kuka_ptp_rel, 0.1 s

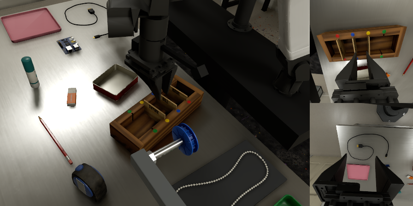R joints -16 4 94 79 92 -16, 303 -388 203, 4 -4 -100, 1 100 -4, 75. L joints 22 26 90 63 90 -50, 402 195 99, 1 -1 -100, 95 31 0, 25. Camera 680 571 563, -39 -56 -73, -86 51 6

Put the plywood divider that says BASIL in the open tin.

L: PTP_REL {A1 1.91, A2 -2.64, A3 3.58, A4 -0.98, A5 0.08, A6 1.75}
